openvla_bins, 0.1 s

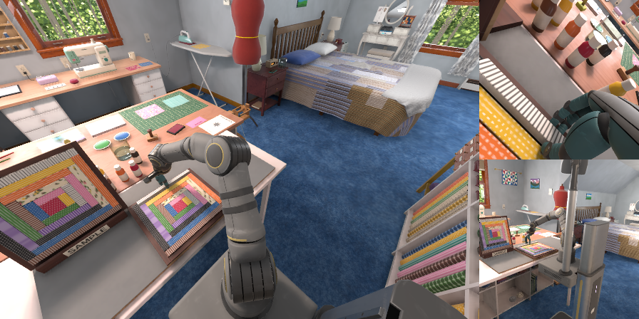R -324 111 789, 16 81 57, -71 -30 64, 18, tips 13 23 104, 20 54 105, 5 54 105. Base. Camera 669, 0 -72 -70

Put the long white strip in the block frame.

128 128 128 128 128 128 63 128 127 128 128 129 128 128 129 128 128 128 128
